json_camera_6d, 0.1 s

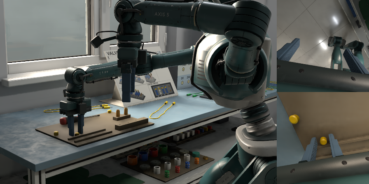R -230 146 1471, -2 98 20, 70 -13 71, 30. L -25 1 1043, -1 98 21, 8 -20 98, 110. Base. Camera 475, 1 -98 -21
{"right": {"position": [-0.230, 0.146, 1.471], "rotation": [-0.718, -0.156, 0.678, 0.696, -0.133, 0.706], "gripper": 0.030}, "left": {"position": [-0.025, 0.001, 1.043], "rotation": [-0.997, -0.030, 0.072, 0.077, -0.204, 0.976], "gripper": 0.110}, "base": [0.000, 0.000, 0.000]}

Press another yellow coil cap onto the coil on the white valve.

{"right": {"position": [-0.230, 0.146, 1.471], "rotation": [-0.718, -0.161, 0.677, 0.696, -0.138, 0.705], "gripper": 0.000}, "left": {"position": [-0.025, 0.001, 1.043], "rotation": [-0.997, -0.030, 0.072, 0.077, -0.204, 0.976], "gripper": 0.110}, "base": [0.000, 0.000, 0.000]}
